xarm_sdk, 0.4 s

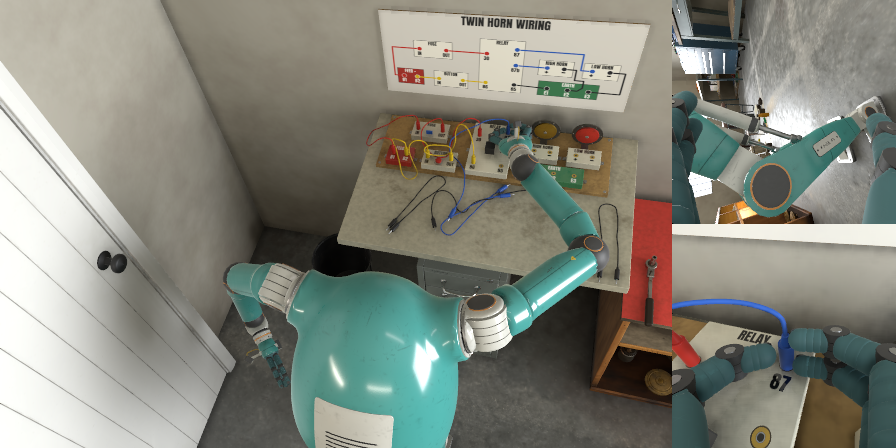R 788 -192 915, 89 30 -35, 32 -95 0, 10, tips 0 -14 130, 12 11 130, -12 14 132. L 24 370 455, -68 -63 -38, 25 29 -93, 126, tips 0 75 145, 12 -74 147, -12 -74 147. Base. Camera -509 -291 2340, 50 29 -82, 29 -94 -16
right.set_servo_cartesian([787.7, -192.5, 914.9, 179.4, -69.5, 19.5])
right.set_gripper_position(65)
right.move_thumb(0.0, -14.3, 130.0)
right.move_index(11.5, 11.3, 129.7)
right.move_middle(-11.5, 13.6, 131.9)
left.set_servo_cartesian([23.6, 370.0, 455.1, -112.2, -2.4, 133.8])
left.set_gripper_position(850)
left.move_thumb(0.0, 75.1, 145.4)
left.move_index(11.5, -74.1, 146.5)
left.move_middle(-11.5, -74.1, 146.5)
base.move(0.0, 0.0, 0.0)

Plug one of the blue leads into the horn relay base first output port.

right.set_servo_cartesian([788.0, -193.4, 913.0, 179.4, -69.4, 19.4])
right.set_gripper_position(133)
right.move_thumb(0.0, -19.0, 129.9)
right.move_index(11.5, 17.7, 130.7)
right.move_middle(-11.5, 17.6, 130.7)
left.set_servo_cartesian([23.7, 370.0, 455.0, -112.1, -2.5, 133.8])
base.move(0.0, -0.1, 0.0)
